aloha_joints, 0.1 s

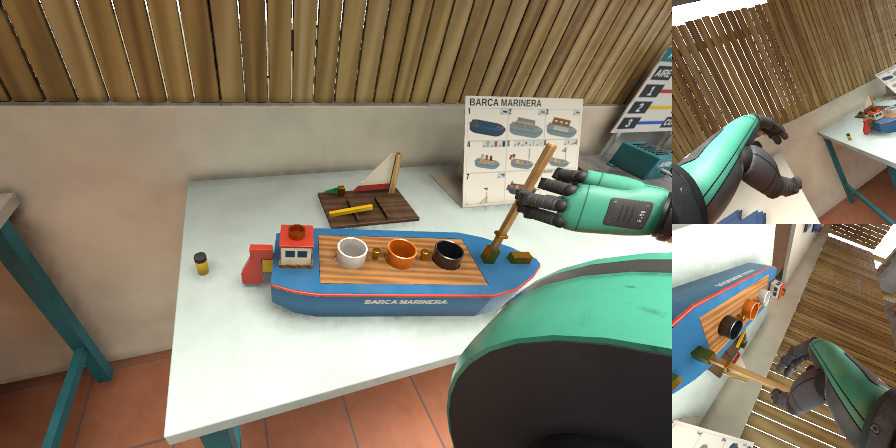R joints -7 19 95 125 97 -98 -113, 228 -569 243, 78 -52 -35, 56 83 0, 26, tips 15 26 124, 24 67 125, 6 67 125, -10 40 66, -21 39 60. L joints 112 117 -83 107 156 -67 -48, 367 410 344, 31 -59 -74, -65 43 -62, 61, tips 15 -9 124, 23 -84 125, 7 -84 125, -10 -40 66, -21 -39 59. Torso joints 217. Base. Head -40 32. Camera 138 -58 478, 56 -55 -62, -64 -77 10
[1.949, 2.048, -1.449, 1.867, 2.725, -1.163, -0.833, 0.63, 0.015, -0.009, 0.124, 0.023, -0.084, 0.125, 0.007, -0.084, 0.125, -0.010, -0.040, 0.066, -0.021, -0.039, 0.059, -0.115, 0.338, 1.663, 2.188, 1.689, -1.704, -1.975, 0.27, 0.015, 0.026, 0.124, 0.024, 0.067, 0.125, 0.006, 0.067, 0.125, -0.010, 0.040, 0.066, -0.021, 0.039, 0.060, 0.217, 0.000, 0.000, 0.000, -0.699, 0.551]

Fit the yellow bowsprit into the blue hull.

[1.949, 2.048, -1.449, 1.867, 2.725, -1.163, -0.833, 0.63, 0.015, -0.008, 0.124, 0.023, -0.084, 0.125, 0.007, -0.084, 0.125, -0.010, -0.040, 0.065, -0.021, -0.039, 0.059, -0.117, 0.336, 1.665, 2.205, 1.691, -1.704, -1.945, 0.28, 0.015, 0.025, 0.124, 0.024, 0.069, 0.125, 0.006, 0.068, 0.125, -0.010, 0.040, 0.065, -0.021, 0.039, 0.060, 0.217, 0.000, 0.000, 0.000, -0.698, 0.551]
